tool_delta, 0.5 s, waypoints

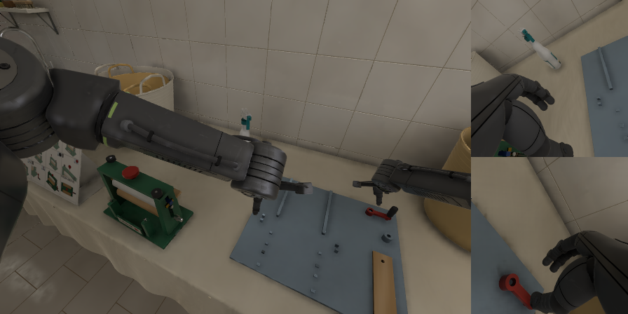R 488 562 466, 27 95 -14, 43 1 90, 36, tips 13 16 104, 20 65 106, 5 64 105, -8 34 55, -18 33 50. L 42 380 315, 0 100 0, 3 0 -100, 55, tips 12 -5 105, 20 -73 106, 6 -73 106, -8 -34 55, -18 -33 50. Base. Camera 662, 0 63 77, 100 0 0

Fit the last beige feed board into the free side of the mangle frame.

R507504529499499501503t500498500m500501500r500500500l500500501 L500500500500500500501t500501500i500500500m500500500r500500500l500500500 B500500500
